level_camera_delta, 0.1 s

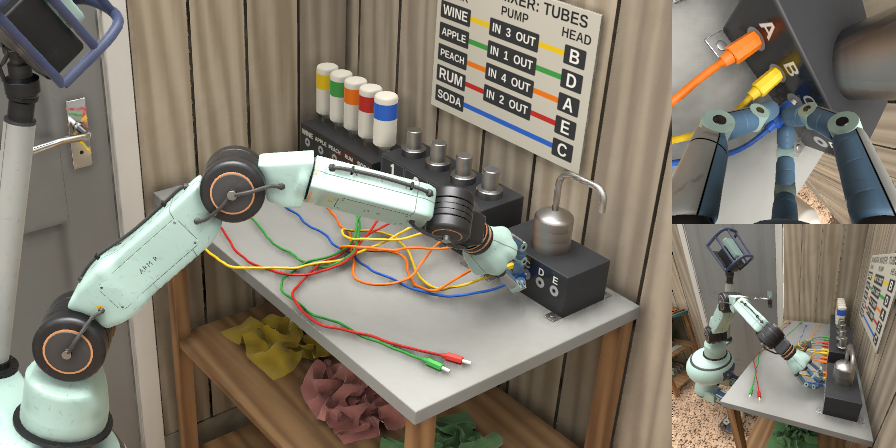R 333 918 1513, 56 70 45, 80 -32 -50, 9, tips 0 -14 147, 6 3 142, -14 10 147. Base. Camera 975, 1 48 88, 100 -1 0

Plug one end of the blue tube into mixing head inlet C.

R494500495499501497505t500497500i504502500m498500500 B500500500
